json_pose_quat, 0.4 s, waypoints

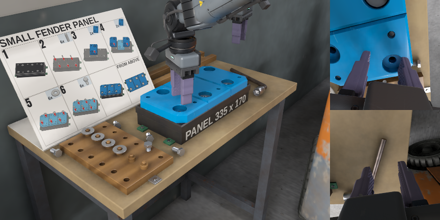R 289 -261 112, 0 0 -100, 17 -99 0, 40. L 175 190 93, 0 0 -100, -91 41 0, 45. Base. Camera -362 831 511, 60 -64 -48, -74 -68 -1
{"right": {"position": [0.289, -0.261, 0.112], "rotation": [0.001, -0.996, -0.086, -0.001], "gripper": 0.040}, "left": {"position": [0.175, 0.190, 0.093], "rotation": [0.001, 0.544, -0.839, -0.001], "gripper": 0.045}, "base": [0.000, 0.000, 0.000]}

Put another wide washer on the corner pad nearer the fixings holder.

{"right": {"position": [0.289, -0.261, 0.113], "rotation": [0.000, -0.997, -0.083, -0.001]}, "left": {"position": [0.186, 0.296, 0.093], "rotation": [0.000, 0.326, -0.946, -0.001]}, "base": [0.000, 0.001, 0.000]}
